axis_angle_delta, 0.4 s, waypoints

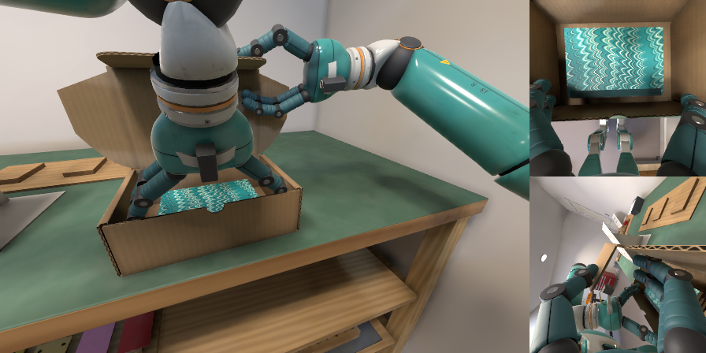R 527 -126 1062, 25 97 -9, 40 -19 -90, 48, tips 0 -36 146, 12 29 147, -12 30 147. L 436 -46 908, 41 -4 -91, -7 -100 1, 126, tips 0 93 133, 12 -92 135, -12 -92 135. Base. Head -20 25. Camera 194 -31 1061, 85 -31 -42, -34 -94 0

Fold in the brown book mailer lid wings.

right position: 0.7 0.2 -4.0; rotation: 0.17 0.99 0.00 11.4; gripper: 2.3; thumb: 0.0 1.2 -0.3; index: 0.0 -0.7 -0.2; middle: 0.0 -0.7 -0.2
left position: 0.1 0.0 0.0; rotation: 0.25 -0.33 -0.91 0.1; thumb: 0.0 0.0 0.0; index: 0.0 0.1 0.0; middle: 0.0 0.0 0.0
base: 0.0 0.0 0.0
